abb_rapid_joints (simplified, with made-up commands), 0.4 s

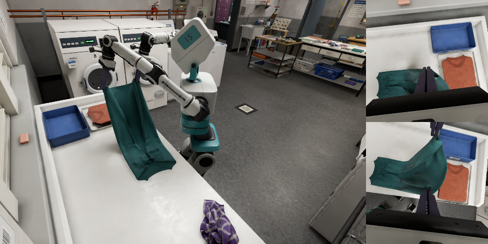R joints 149 21 -110 89 -48 83 28, 432 -46 1234, 29 12 -95, 55 -83 6, 3. L joints 128 -10 -123 21 -56 101 60, 612 76 1234, 29 12 -95, 56 -83 6, 2. Torso joints 352. Base. Camera 215 1140 1731, -7 -82 -57, -100 4 6
T_ROB_R: MoveAbsJ [149.2,20.7,-109.9,89.3,-47.5,82.7,27.8], v10, fine, tool0;
T_ROB_R: g_MoveTo 3.1;
T_ROB_L: MoveAbsJ [127.6,-10.4,-122.7,20.8,-55.7,100.7,60.3], v10, fine, tool0;
T_ROB_L: g_MoveTo 2.0;
Set_torso [352.0];
Set_base [0.0,0.0,0.0];

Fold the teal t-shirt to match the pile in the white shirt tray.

T_ROB_R: MoveAbsJ [152.2,15.9,-110.1,87.5,-49.6,86.3,29.1], v50, fine, tool0;
T_ROB_R: g_MoveTo 1.2;
T_ROB_L: MoveAbsJ [133.0,-0.1,-119.7,37.7,-53.8,91.8,66.5], v200, fine, tool0;
T_ROB_L: g_MoveTo 1.3;
Set_base [0.0,0.1,0.0];
